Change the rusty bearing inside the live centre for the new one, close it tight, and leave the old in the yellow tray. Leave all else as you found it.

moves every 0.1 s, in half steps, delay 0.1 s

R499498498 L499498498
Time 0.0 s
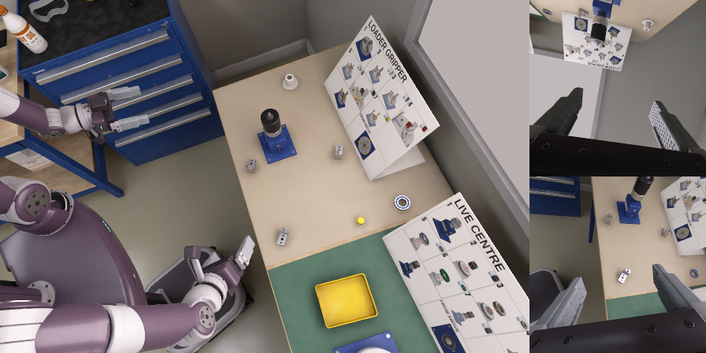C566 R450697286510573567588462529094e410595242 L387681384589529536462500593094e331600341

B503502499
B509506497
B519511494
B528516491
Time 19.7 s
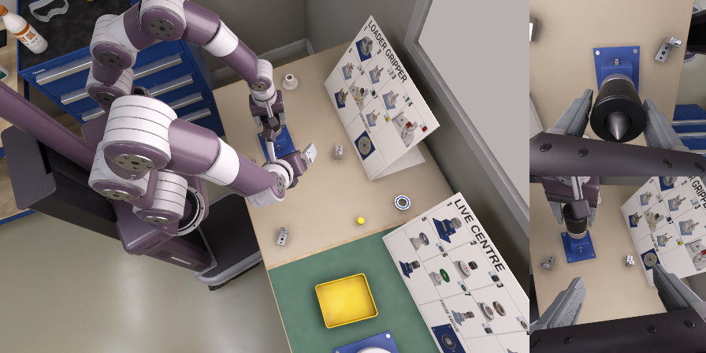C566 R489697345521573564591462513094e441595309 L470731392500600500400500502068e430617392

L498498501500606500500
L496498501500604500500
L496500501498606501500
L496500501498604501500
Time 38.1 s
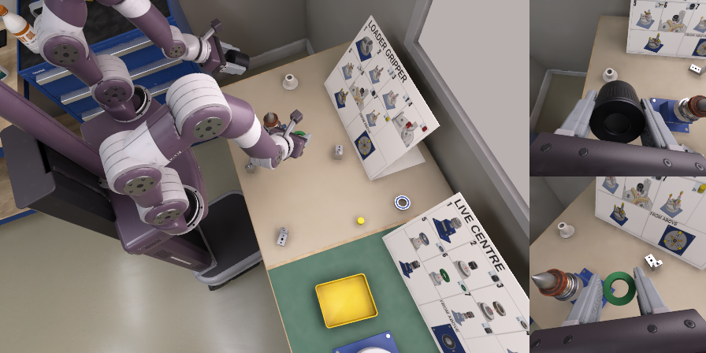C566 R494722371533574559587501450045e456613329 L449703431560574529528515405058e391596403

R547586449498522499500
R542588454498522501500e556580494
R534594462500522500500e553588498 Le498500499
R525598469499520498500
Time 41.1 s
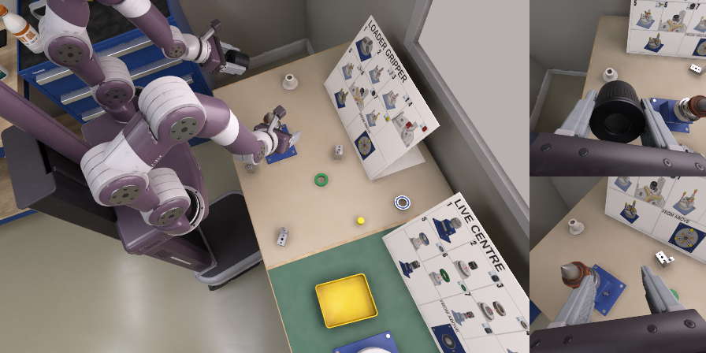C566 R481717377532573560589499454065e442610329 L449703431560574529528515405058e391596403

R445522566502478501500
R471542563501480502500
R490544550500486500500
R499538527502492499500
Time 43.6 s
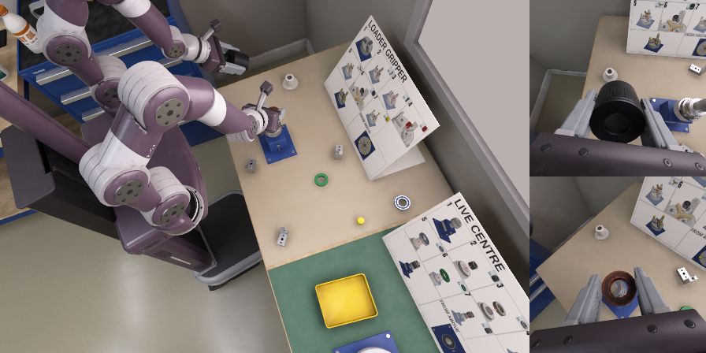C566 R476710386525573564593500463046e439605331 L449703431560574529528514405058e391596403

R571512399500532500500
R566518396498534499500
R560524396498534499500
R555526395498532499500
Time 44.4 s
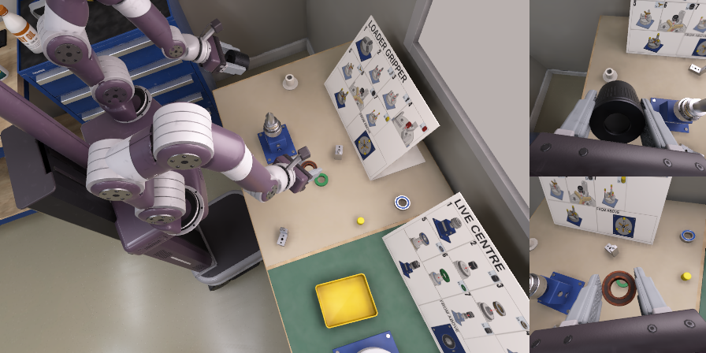C566 R500719344550573547568501426046e450610315 L449703431560574529528515405058e391596403

R540528386498534499500
R539528387498532499500
R537530387498532499500
R533530388498532501500
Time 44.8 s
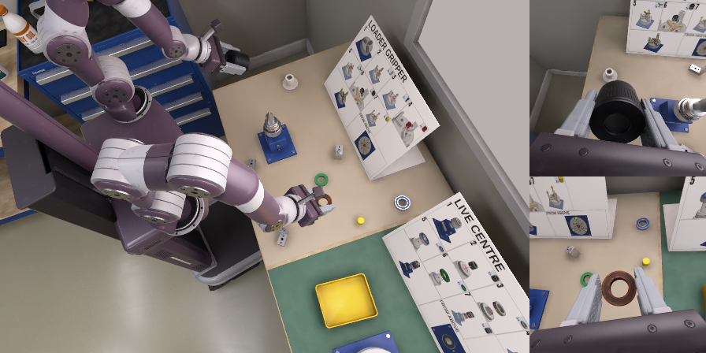C566 R509725320559573534549501413046e456616305 L449703431560574529528515405058e391596403

R532528386498534501500
R530528385498534499500
R527528383498532499500
R525530384498532501500
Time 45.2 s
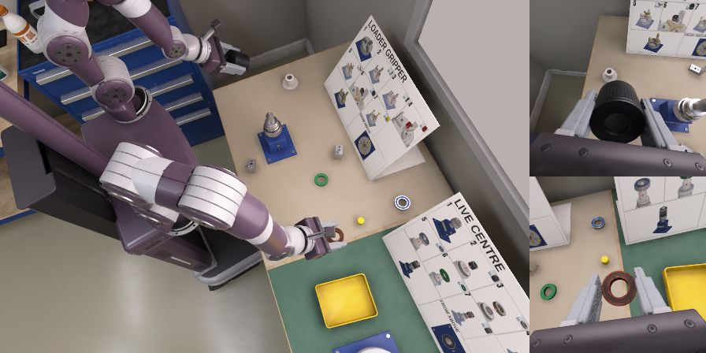C566 R516732297565573520528501404046e460622294 L449703431560574529528515405058e391596403

R523530384498532501500
R522534385498534501500
R519540390498534499500
R516556403498536499500
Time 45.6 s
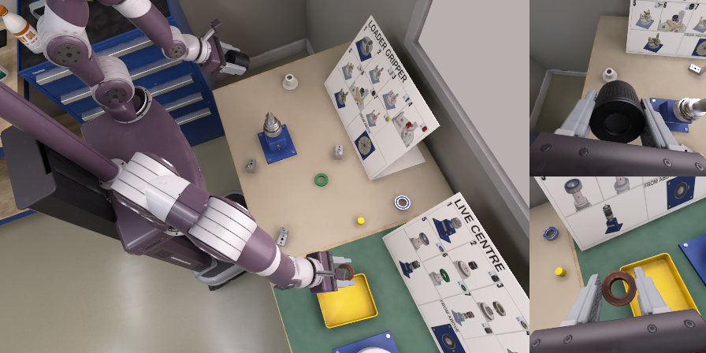C566 R521740273568573505506501400046e463630283 L449703431560574529528515405058e391596403

R511568423498536501500
R504564451498528501500
R498548478498520501500
R496522493
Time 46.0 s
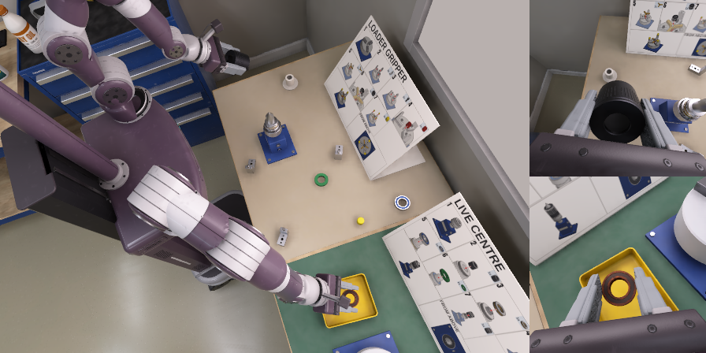C566 R523753259567573490485500401046e466643277 L449703431560574529528515405058e391596403

R496506499
hold
hold
hold
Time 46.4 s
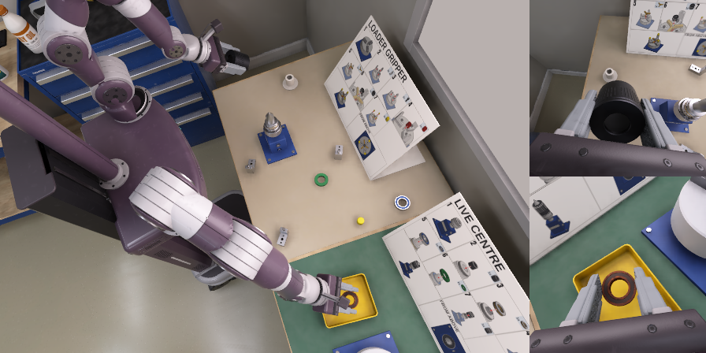C566 R523755259567573488482500402046e467647277 L449703431560574529528515405058e391596403

hold
R497496503
hold
hold
hold
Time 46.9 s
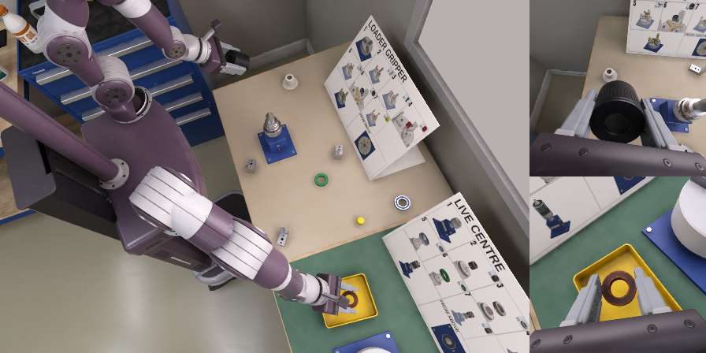C566 R523755259567573488482500402046e467646277 L449703431560574529528515405058e391596403

R499520498
R501544498
R499552498
R498542499
R496526501
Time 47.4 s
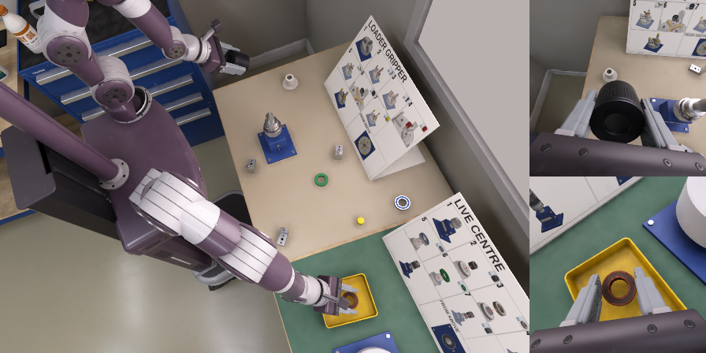C566 R524763259567573488482500402046e469654276 L449703431560574529528515405058e391596403

R494510502499502498512
hold
R496500501500500500500
hold
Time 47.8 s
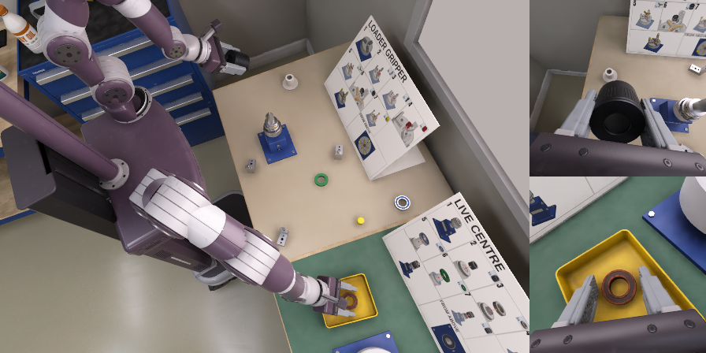C566 R523766259567573487482500402058e469657276 L449703431560574529528515405058e391596403

hold
hold
hold
R499476502500496500500
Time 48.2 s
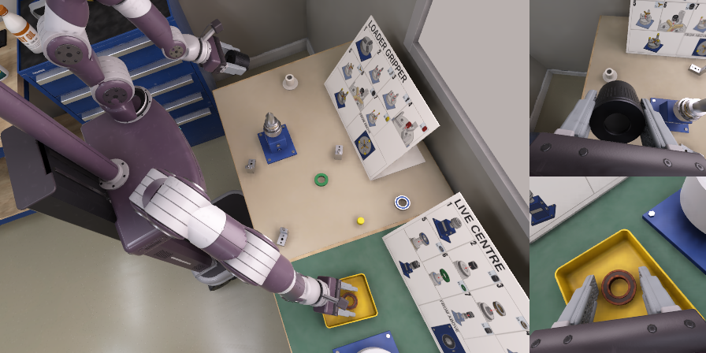C566 R524767259567573488482500402058e469657276 L449703431560574529528515405058e391596403

R499454504500492500503
R500428516499484498500
R505416536501478498500
R512426563501474498500
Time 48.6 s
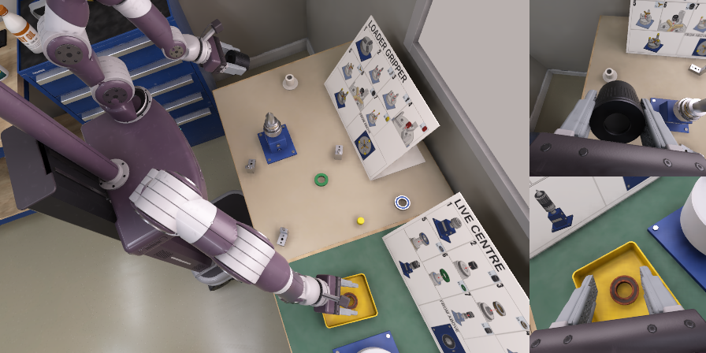C566 R524756261568573493490500401061e467650276 L449703431560574529528515405058e391596403

R518448586501474498503
R523470604499476498500
R523486610501478498500
R523492610501476498500
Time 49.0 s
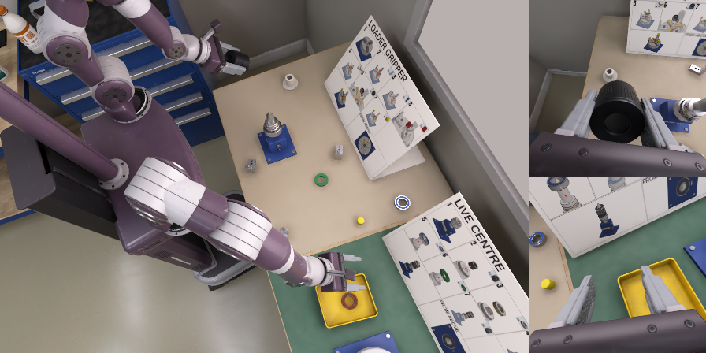C566 R528747279569572504507499400064e468640284 L449703431560574529528515405058e391596403

R522492608502478499503
R523490610501478498500
R521490610501478498500
R524494609501476498500
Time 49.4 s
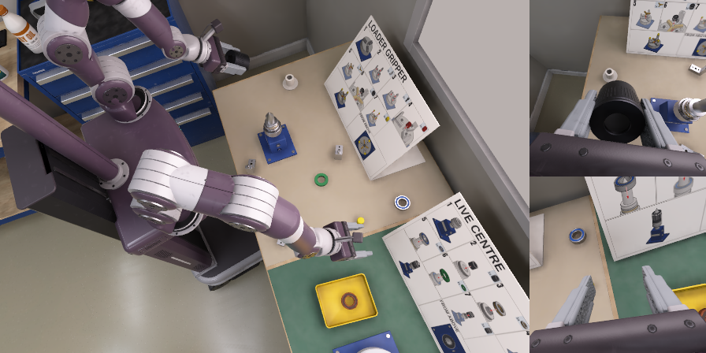C566 R534746301569571515522500402067e472639296 L449703431560574529528515405058e391596403

R532498605501478498503
R544504596501480498500
R558512586501484498500
R572522568
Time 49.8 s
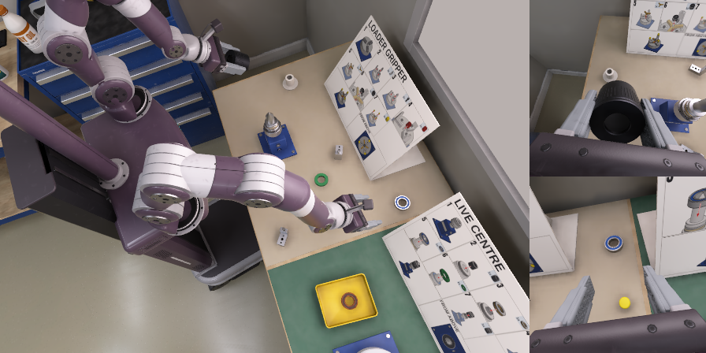C566 R543746322566570525536500407070e476641307 L449703431560574529528515405058e391596403

R581530549502502499500
R585532532500506500500
R580530520499506498500
R559524511
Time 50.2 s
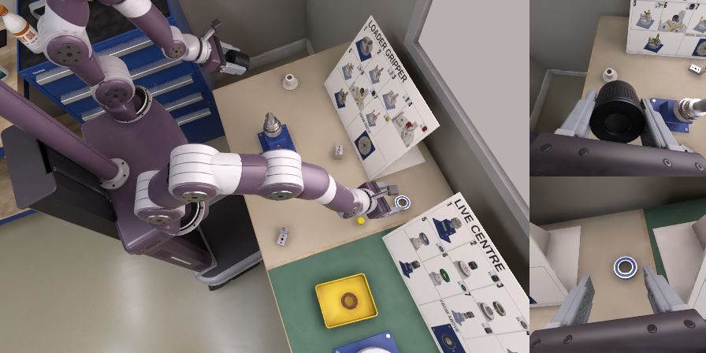C566 R560753331566571525535500407070e483652314 L449703431560574529528515405058e391596403

R537514507
R518504504500502500500
hold
hold
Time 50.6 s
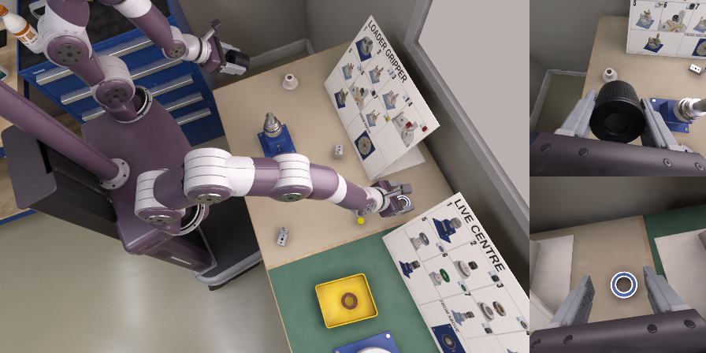C566 R568756332567571524534500406070e487660316 L449703431560574529528515405058e391596403

hold
R506518498501500498495
R514538498502500499492
R514542498500500500500
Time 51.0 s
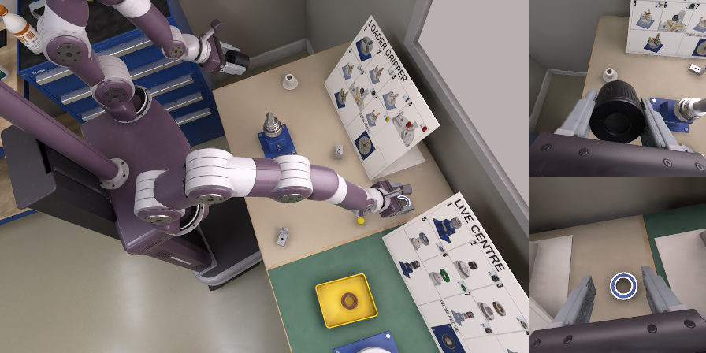C566 R568759332567570524534500406062e488662316 L449703431560574529528515405058e391596403

R510534497
R504524499
R500514500
R496506501
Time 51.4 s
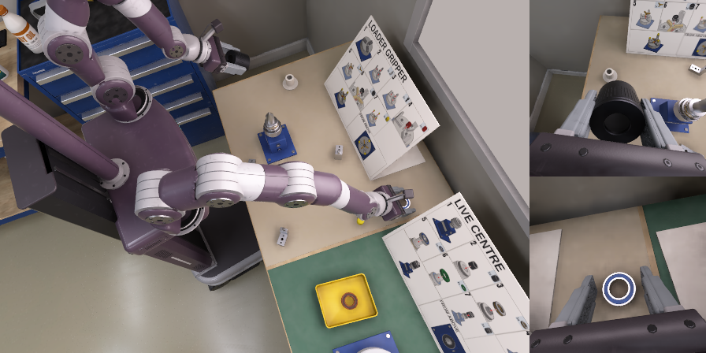C566 R571766332567570524534500406062e489670315 L449703431560574529528515405058e391596403

R498500501500500500497
R498498501500500500497
R498498499500500500460
R498498499499500498460
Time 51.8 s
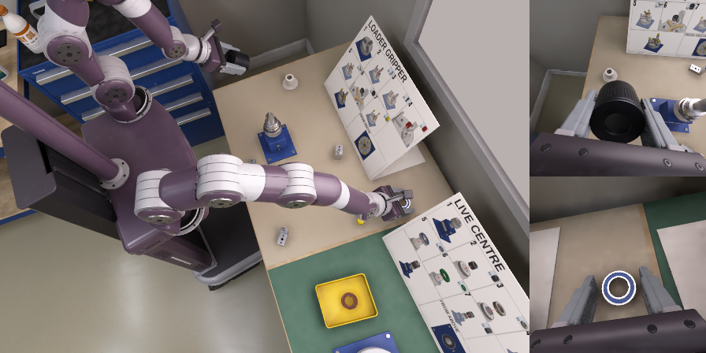C566 R571767332567570524534500406046e489672315 L449703431560574529528515405058e391596403

R498498501499500498490
R498498501500500500490
R498498501500500500490
hold
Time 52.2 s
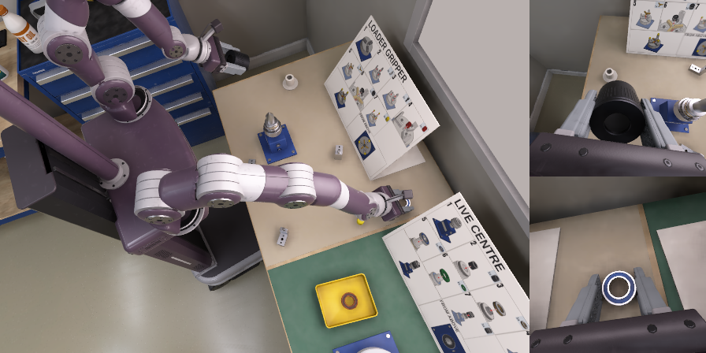C566 R571767332567570524534500406045e489672315 L449703431560574529528515405058e391596403

hold
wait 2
R494474500
R485448498
R462426496500496500500
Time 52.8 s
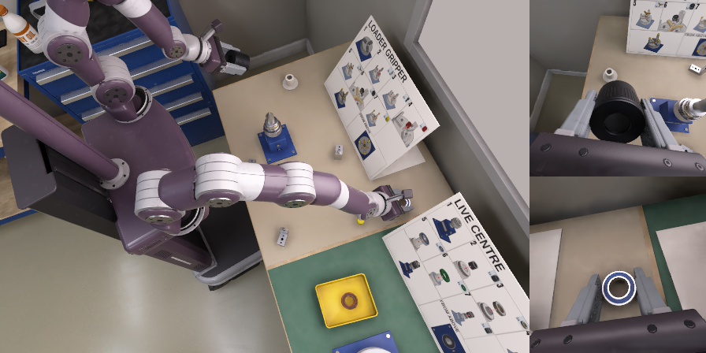C566 R570764332567570524534500406045e489670315 L449703431560574529528515405058e391596403

R436420494500492500500
R422416496500488500500e474394488 Le498500501
R417420499501488502500
R416426510501486502500
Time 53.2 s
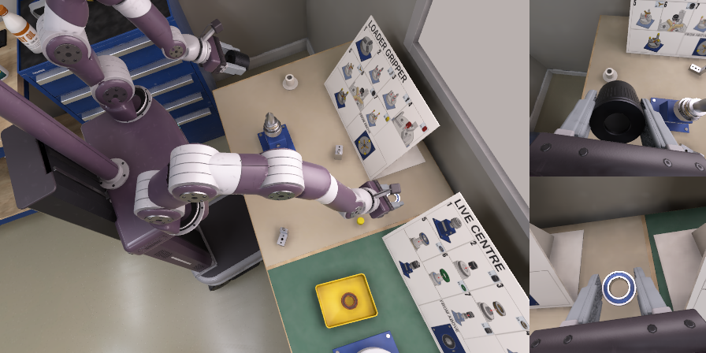C566 R557748331566570528539499408045e484651314 L449703431560574529528515405058e391596403

R414432520501484502500
R412434533500480500500
R410440544500476500500
R411448556501474502500
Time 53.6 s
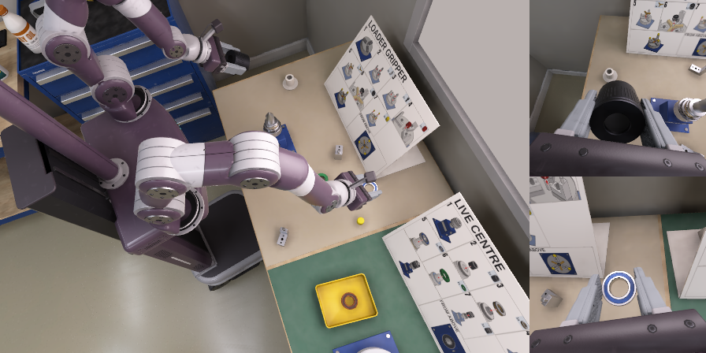C566 R539734336562570535550499413045e474633314 L449703431560574529528515405058e391596403

R414452566501472502500
R415458570502472499500
R415458570502474499500
R413458570501474502500
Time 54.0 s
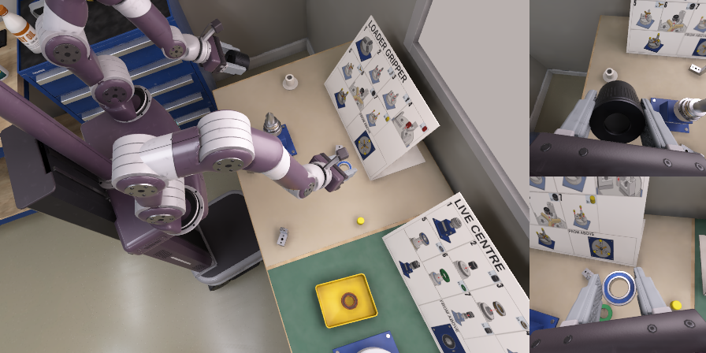C566 R522725350555570546565499424045e464622318 L449703431560574529528515405058e391596403

R413458570501474502500
R413458572502474499500
R413460570502472499500
R413462570502472501500
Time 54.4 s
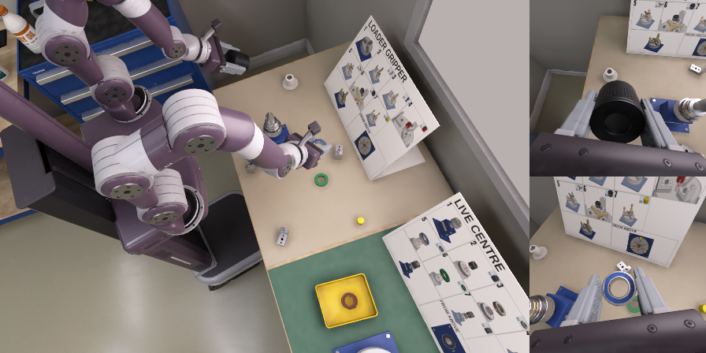C566 R504716365546570554577499436045e453613323 L449703431560574529528515405058e391596403

R412464573501474502500
R410470573500474500500
R409476571502472499500
R409488571502472501500
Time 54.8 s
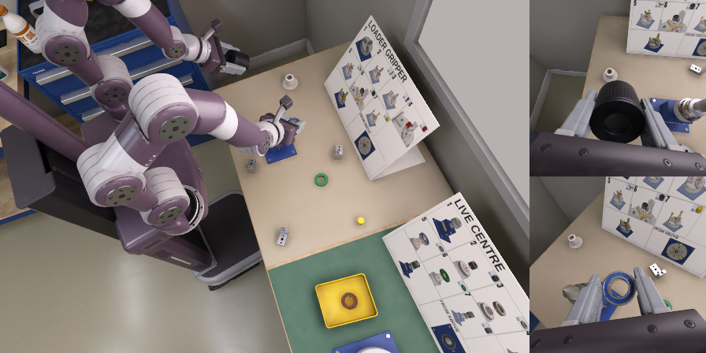C566 R487710380535571561588499452045e442607327 L449703431560574529528515405058e391596403

R412500568501474502500
R433512551501476502500
R458520530502482501500
R479514516502490499500
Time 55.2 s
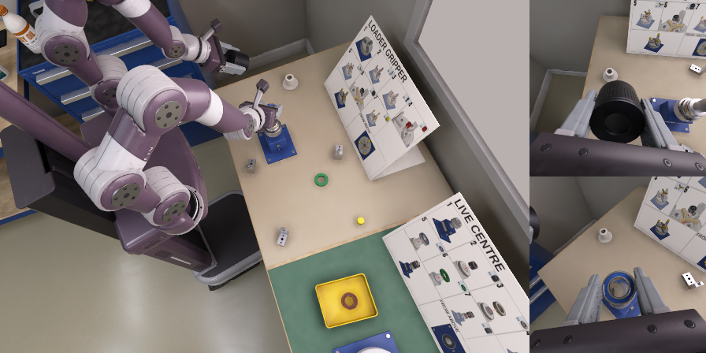C566 R471711393523571567594499467045e437607332 L449703431560574529528515405058e391596403

R493506504
hold
hold
R498496499
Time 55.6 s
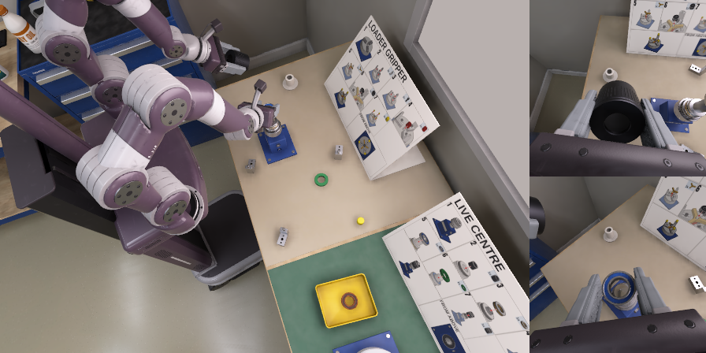C566 R470713394522571567595499470045e438609334 L449703431560574529528515405058e391596403

hold
R499508498
R499526498
R499534498
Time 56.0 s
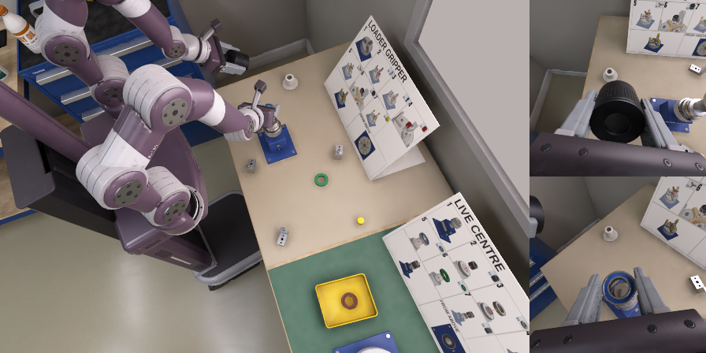C566 R470714394522570567595499470045e438610334 L449703431560574529528515405058e391596403

R497534497
R497530497
R498528499
R498524499
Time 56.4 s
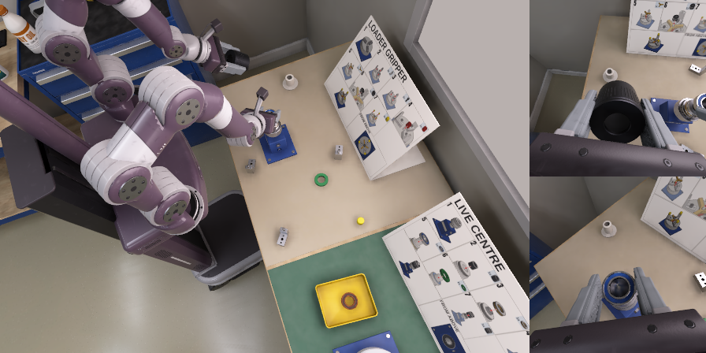C566 R470722394522570568595499470045e441615337 L449703431560574529528515405058e391596403

R498522499
R498516499
R499508498
hold
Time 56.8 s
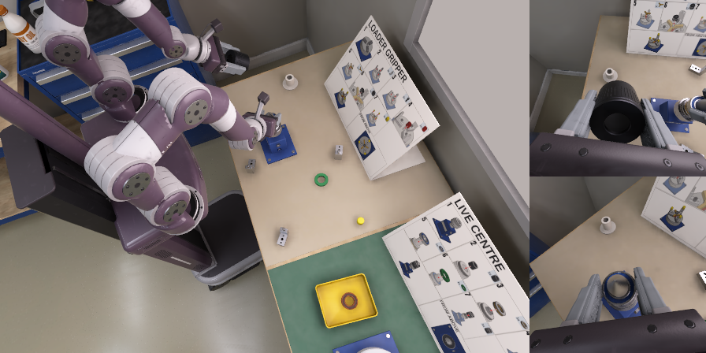C566 R470726394522570568595499470045e443619340 L449703431560574529528515405058e391596403

hold
R497500497500500500517
hold
hold
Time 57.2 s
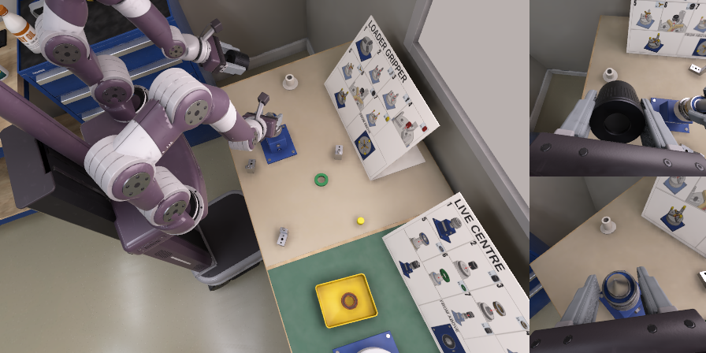C566 R470726394522570568595500470062e443619340 L449703431560574529528515405058e391596403

hold
R497492490500502500500
R493482473500506500500
R496472452498512501503
R504462429498518501500e488456462 Le496500499
